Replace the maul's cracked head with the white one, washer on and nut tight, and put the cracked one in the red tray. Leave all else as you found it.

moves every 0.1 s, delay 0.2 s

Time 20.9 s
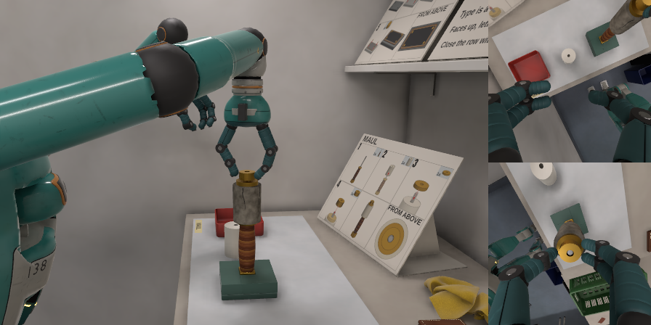C511 R502543462500600500594500465033t500474645i512525647m488525647e474499394 L474530512528595488461500408047t500533630i512468630m488468630e407509562

R500499500500559500500
R500500500499558501500t500504499i500497499m500496499e497495501
R501500500500554501500t500503500i500497500m500497500
R500501501500533500500t500504500i500496500m500495500
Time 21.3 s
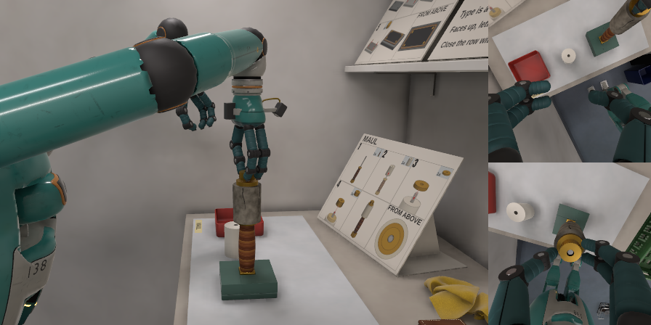C511 R502543462500600500522500402032t500475645i512524646m488524647e473497394 L474530512528595488461500408047t500533630i512468630m488468630e407509562

R500502500500512500500t500503501i500496501m500496501
Rt500504500i500496500m500495500
Rt500501500i500499500m500499500
Rt500509497i500494498m500493498
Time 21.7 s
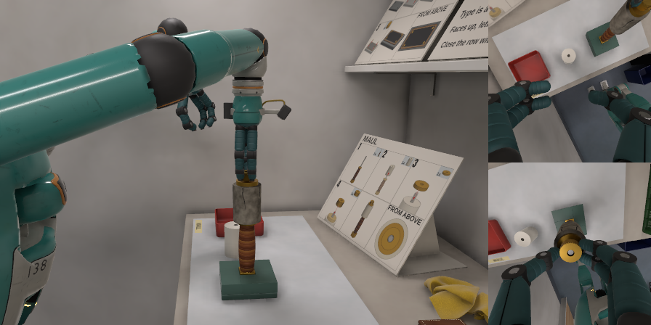C511 R502543462500600501492501400025t500478646i512521647m488520647e473497394 L474530512528595488461500408047t500533630i512468630m488468630e407509562

Rt500516493i500488495m500488495
Rt500521491i500484494m500484494
hold
R500500500500496500500t500520492i500484495m500484494
R500499500500476500500
R500499500500454500500
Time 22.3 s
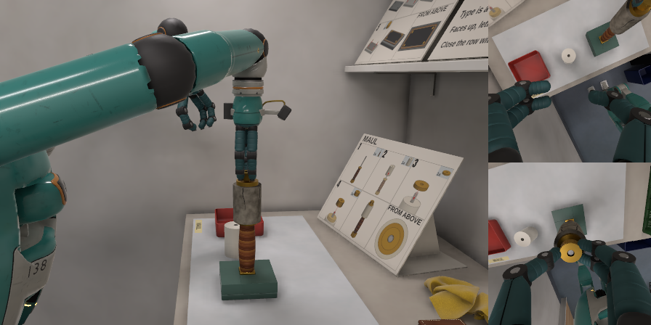C511 R502543462500600500493500400021t500480645i512519646m488519646e473497394 L474530512528595488461500408047t500533630i512468630m488468630e407509562

R499500500500443500500e501503501
R499500499500441500500
R499499499500441500500
R500499499500442500500e501503499
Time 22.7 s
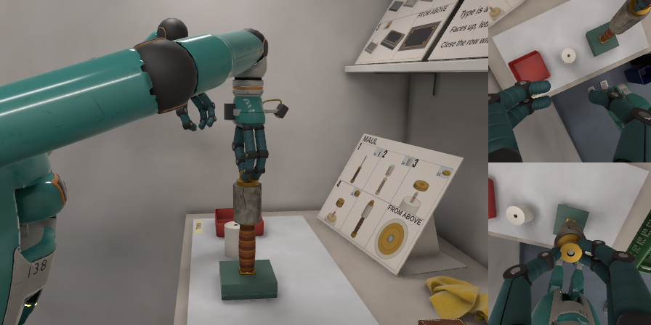C511 R501543462500600500557500418021t500480645i512519646m488519646e473499395 L474530512528595488461500408047t500533630i512468630m488468630e407510562

R500500500501442500500
R500499500501441500500
R500499499500442500500e501502500
R500500499500442501500
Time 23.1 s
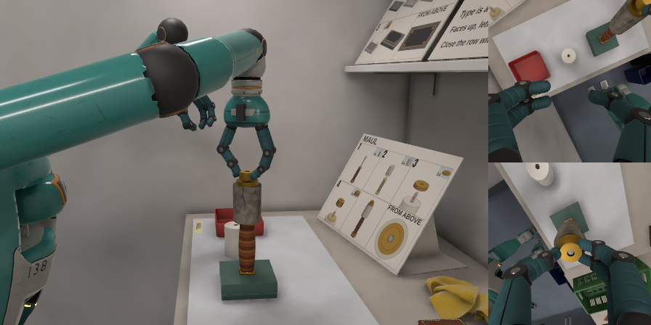C511 R501543462500600500600500492021t500480645i512519646m488519646e474501394 L474530512528595488461500408047t500533630i512468630m488468630e407509562

R500499499500441501500
R500499500500442500500e500501501
R500500500500442500500
R500499500500441500500
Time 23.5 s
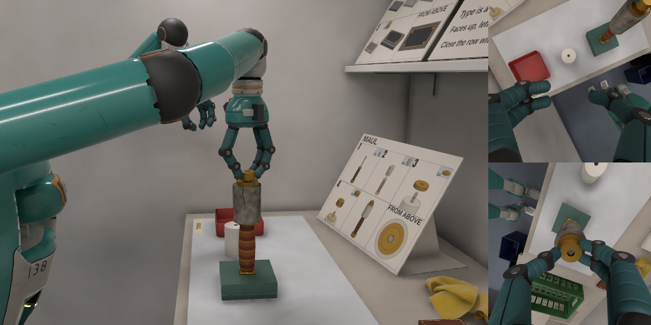C511 R501543462500600500577500563021t500480645i512519646m488519646e474502394 L474530512528595488461500408047t500533630i512468630m488468630e407510562

R500499500500441500500e500501501
R500500500500441501500
R500500500500442501500
R500499500500441500500
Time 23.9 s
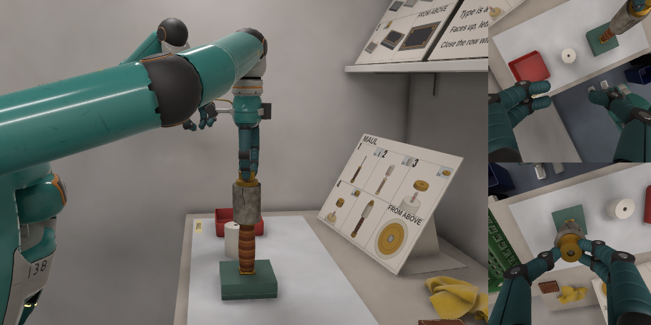C511 R502543462501600500501500600021t500480645i512519646m488519646e474502394 L474530512528595488461500408047t500533630i512468630m488468630e407509562

R500499500500441500500e500500500
R500500500500442500500
R500499500500442500500
R500499501500441500500e499500502
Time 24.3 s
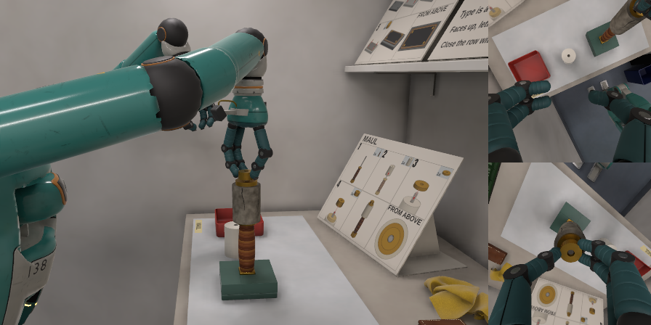C511 R502543462500600500424500565021t500480645i512519646m488519646e475503395 L474530512528595488461500408047t500533630i512468630m488468630e407509562

R501500501500442500500
R500499500500442500500t500515494i500488496m500488496
R500499500500442500500t500505499i500496499m500496499
R500499501500450500500t500499500i500501500m500501500e499499500
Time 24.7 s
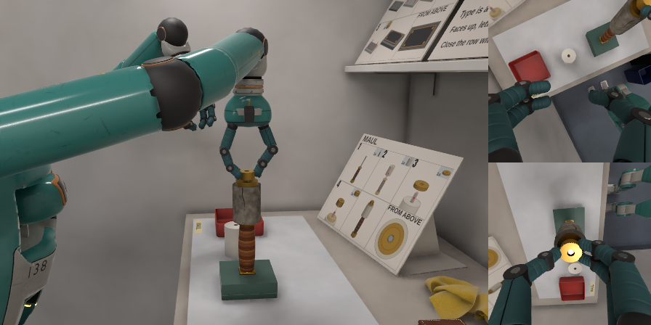C511 R502543462500600499404500472021t500480645i512519646m488519646e475505395 L474530512528595488461500408047t500533630i512468630m488468630e407509562

R500500500500490500500t500498500i500502500m500502500
R500500499500534500500t500497500i500503500m500503500
R500500499500554500500i500503500m500503500
R500499500500558500500t500498500e499497498
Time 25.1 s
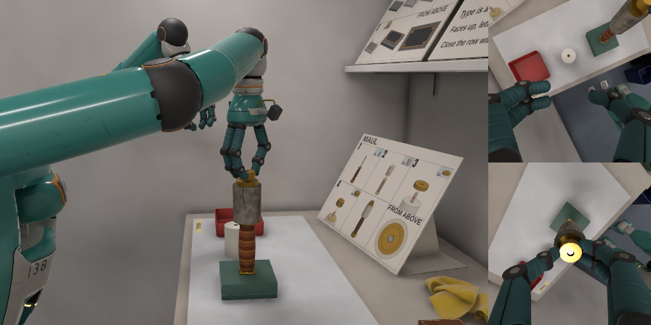C511 R502543462500600499421500438026t500477645i512521647m488521647e474504395 L474530512528595488461500408047t500533630i512468630m488468630e407509562

R499499500500558500500
R499499500500558500500i500501500m500501500
R500501499500558500500t500499500i500501500m500501500e501497500
R500500499500558500500
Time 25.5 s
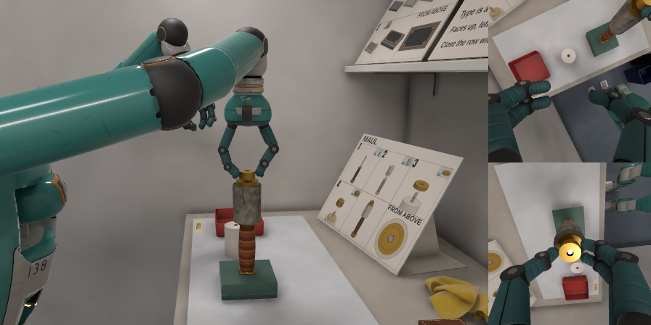C511 R502542462500600500402500521031t500475645i512524647m488524647e474504395 L474530512528595488461500408047t500533630i512468630m488468630e407509562

R500500500500559500500m500501500
R500500500499558500500t500499500
R499500500499558500500e498496499
R499500500500558500500
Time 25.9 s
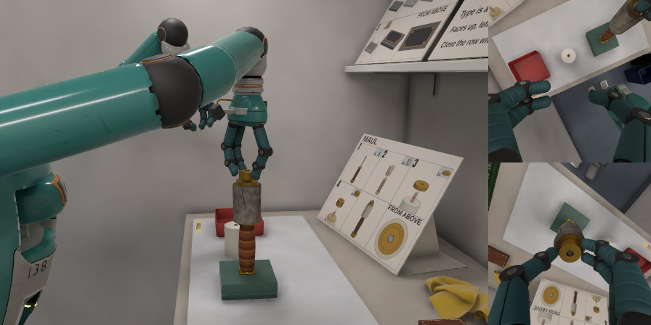C511 R502542462500600500444500583032t500475645i512525647m488524647e474503395 L474530512528595488461500408047t500533630i512468630m488468630e407510562

R500500500500558499500
R500501500500559500500
R500500500500558500500e499495499
R500500500500558500500
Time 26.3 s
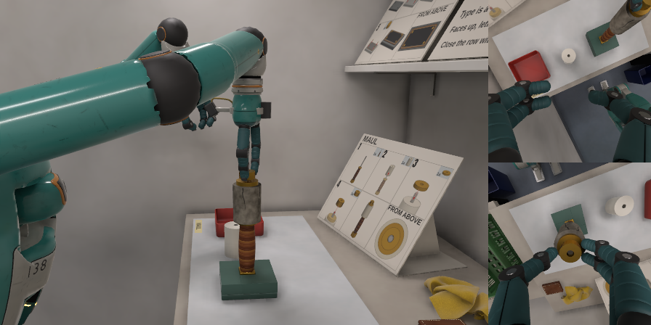C511 R502543462500600499539500592033t500474645i512525647m488525647e474502395 L474530512528595488461500408047t500533630i512468630m488468630e407509562

R500499500500558500500
R500500500500557500500
R500500500500558500500e499494499
R500500501499558499500
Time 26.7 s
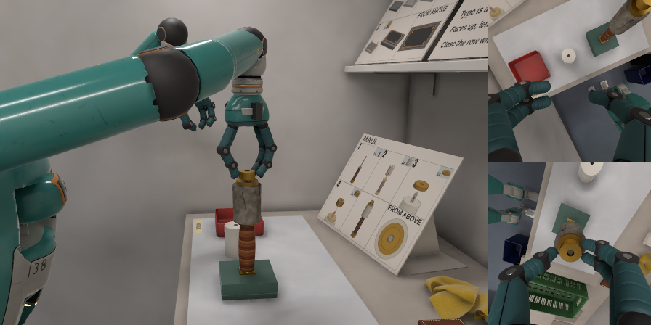C511 R501543462500600500592500540033t500474645i512525647m488525647e474501394 L474530512528595488461500408047t500533630i512468630m488468630e407509562

R500500501499558500500
R500500501500559500500
R500500500500559499500e499495499
R500500499500559499500i500499500m500499500
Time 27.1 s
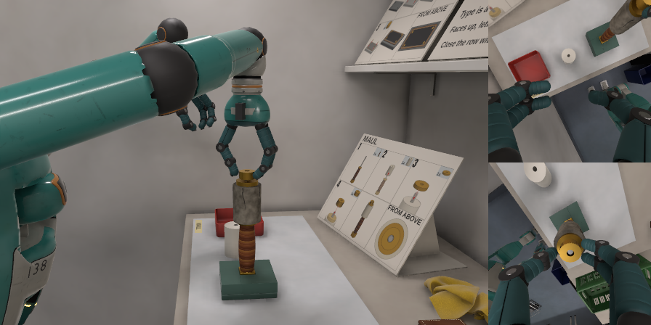C511 R501543462500600499584500446033t500474645i512525647m488525647e473499395 L474530512528595488461500408047t500533630i512468630m488468630e407509562

R500500500500558500500t500504499i500496499m500496499
R500500500500554500500t500503500i500496500m500496500e498494500
R500500500500534500500t500505500i500495500m500495500
R500500500i500496500m500496500
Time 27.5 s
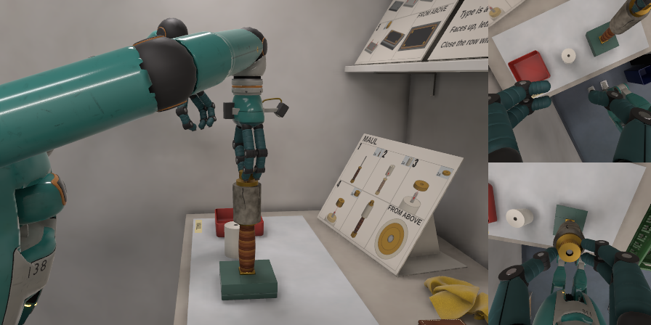C511 R502543462500600500522500403032t500474645i512524647m488524647e473498394 L474530512528595488461500408047t500533630i512468630m488468630e407509562

Rt500502500i500495500m500495500
Rt500499500i500499500m500495500
Rt500501500m500499500
Rt500510497i500494498m500495498
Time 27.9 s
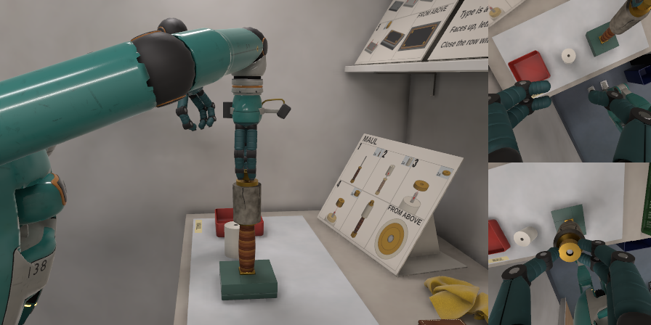C511 R502543462500600500493500400024t500478646i512519647m488518647e472496394 L474530512528595488461500408047t500533630i512468630m488468630e407509562

Rt500518494i500488496m500490496
Rt500516494
R500500500500496500500t500515494i500488496m500489496
R500500500500476500500
R500500500500454500500
R501500500500444500500
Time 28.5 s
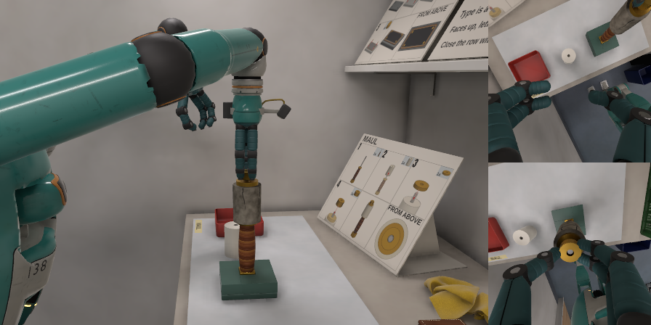C511 R502543462500600500500500400021t500480645i512519647m488518646e472496394 L474530512528595488461500408047t500533630i512468630m488468630e407509562

R501500499500442500500t500516494i500487495m500488495e501503500
R500500499500442500500t500518493i500485495m500486495
R500500500500442501500t500520492i500484494m500485494
R500500500500441501500t500521491i500483493m500484494
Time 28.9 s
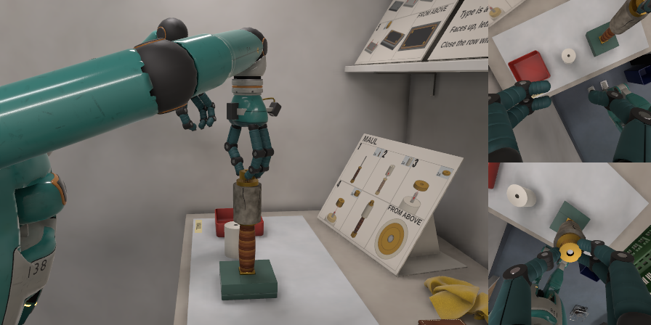C511 R502543462501600499580499440021t500480645i512518646m488517646e473499394 L474530512528595488461500408047t500533630i512468630m488468630e407509562

R501500500501441500500i500483494e502503499
R500500500501441500500
R500500500500442501500
R500500501500442501500e499501502
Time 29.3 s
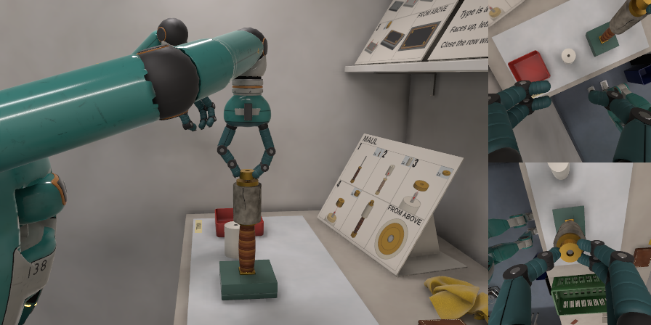C511 R502543462500600500597500525021t500480645i512518646m488517646e474501394 L474530512528595488461500408047t500533630i512468630m488468630e407510562

R500500501500441500500
R500500501500442500500
R500500500500442501500
R500500500500442501500e500501500
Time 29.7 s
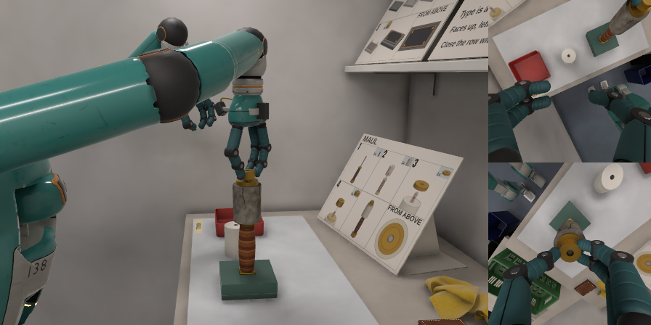C511 R502543462500600499544500590021t500480645i512518646m488517646e474502395 L474530512528595488461500408047t500533630i512468630m488468630e407509562

R499500501500442500500
R499500500500441500500
R499500500500441500500
R500500500500441500500e500500500
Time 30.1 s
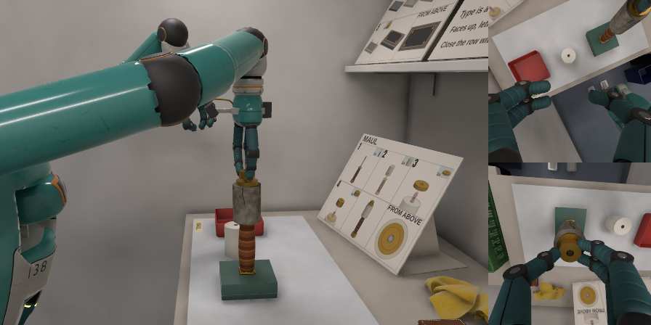C511 R502543462500600499459501591021t500480645i512518646m488517646e474503395 L474530512528595488461500408047t500533630i512468630m488468630e407510562

R499500500500441501500
R500500500500442501500
R500500500500441500500
R500500500500442500500e499500498
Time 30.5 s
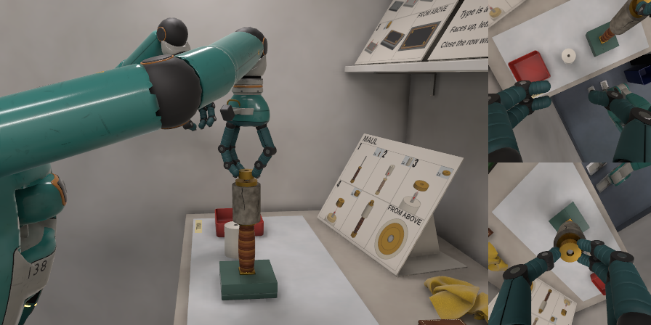C511 R502543462500600499407500537021t500480645i512518646m488517646e474503395 L474530512528595488461500408047t500533630i512468630m488468630e407509562

R500500500500442500500t500516494i500487496m500488496
R500500500500441500500t500505499i500496499m500496499
R500500499500449500500t500499500i500501500m500501500
R500500499500491500500t500498500i500502500m500502500
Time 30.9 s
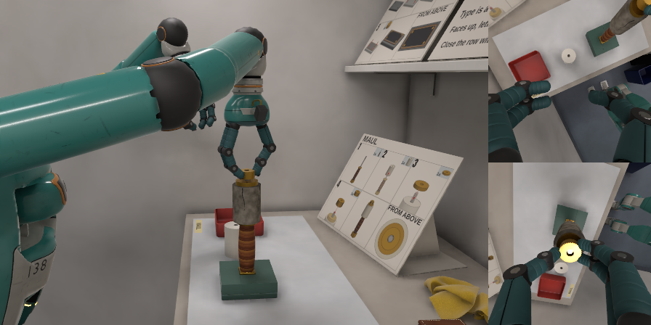C511 R502543462500600499418500442021t500479645i512519647m488517646e474504396 L474530512528595488461500408047t500533630i512468630m488468630e407509562

R501500499500534500500t500497500i500503500m500503500e500497499
R501500500500554500500t500497500i500504500m500504500
R501499500500559500500
R500499500500559500500i500503500m500503500e499497499
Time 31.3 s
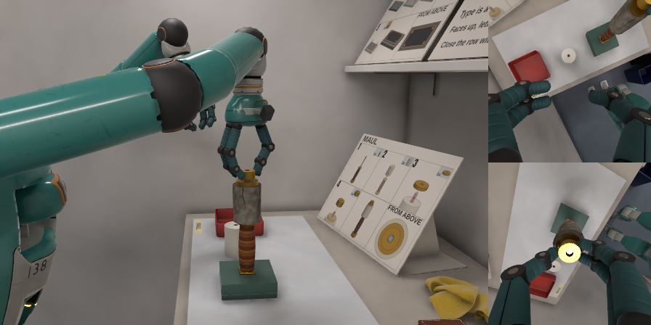C511 R502543462500600499406500467028t500475646i512521647m488521647e475504395 L474530512528595488461500408047t500533630i512468630m488468630e407510562

R500500500500558500500i500502500m500503500
R500500500500558499500
R499502500499558500500e499498498
R500500500500558500500
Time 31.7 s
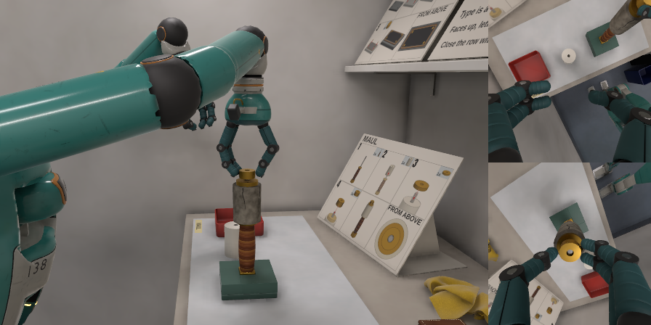C511 R502542462500600500409500542032t500474646i512524647m488524647e474503395 L474530512528595488461500408047t500533630i512468630m488468630e407509562

R500499500500559500500
R500500500500558500500
R499500500500558500500e500496500
R499500500500558500500
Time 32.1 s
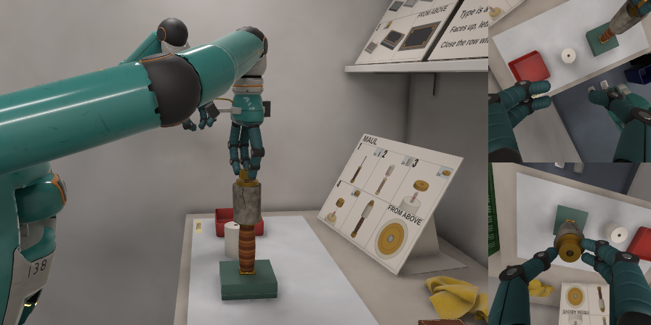C511 R502542462500600500485500599033t500474646i512525647m488525647e474503395 L474530512528595488461500408047t500533630i512468630m488468630e407509562

R500500500500559500500
R500500500499559500500
R500500500499558500500e498495500
R500500500500558499500
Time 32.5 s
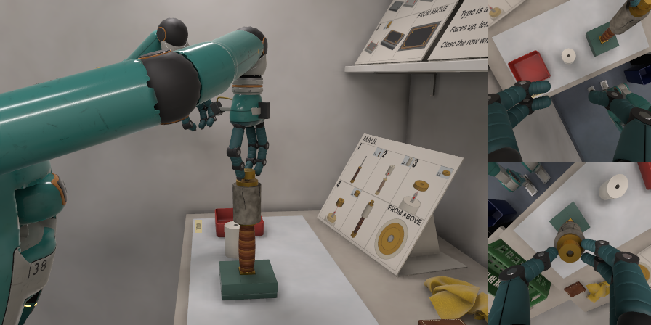C511 R502542462500600500558500581033t500474646i512525647m488525647e474502394 L474530512528595488461500408047t500533630i512468630m488468630e407509562

R500500500500558499500
R500500500500559500500
R500500501500558500500e498495500
R500500501500558500500
